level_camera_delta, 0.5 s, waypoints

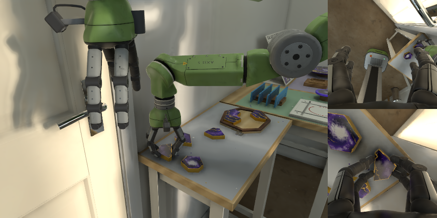R -4 413 610, 0 100 0, -100 0 -8, 30, tips 19 -22 147, 18 24 147, -18 28 147, -18 -27 147. L -77 140 356, 0 100 0, 2 0 100, 126, tips 18 74 147, 18 -74 147, -18 -74 147, -18 74 147. Base. Camera 432, -1 41 91, 100 2 0

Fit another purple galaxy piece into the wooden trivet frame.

R504476502500500500485t500504498i500496499m500493499r500506499 L500500500 B500500500
